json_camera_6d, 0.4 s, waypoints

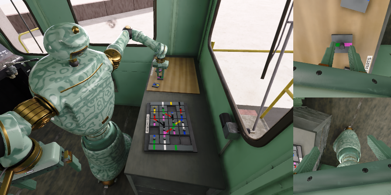R -258 222 384, 5 71 70, -93 29 -23, 110. L 110 -180 1074, 6 72 69, -92 -22 31, 30. Base. Camera 662, -5 -72 -69
{"right": {"position": [-0.258, 0.222, 0.384], "rotation": [0.369, 0.636, -0.678, -0.928, 0.293, -0.230], "gripper": 0.110}, "left": {"position": [0.110, -0.180, 1.074], "rotation": [-0.377, 0.656, -0.654, -0.924, -0.220, 0.312], "gripper": 0.030}, "base": [0.000, 0.000, 0.000]}

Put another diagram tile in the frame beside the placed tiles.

{"right": {"position": [-0.258, 0.221, 0.384], "rotation": [0.369, 0.636, -0.678, -0.928, 0.293, -0.230], "gripper": 0.110}, "left": {"position": [0.110, -0.172, 1.082], "rotation": [-0.377, 0.656, -0.654, -0.924, -0.219, 0.313], "gripper": 0.030}, "base": [0.000, 0.000, 0.000]}
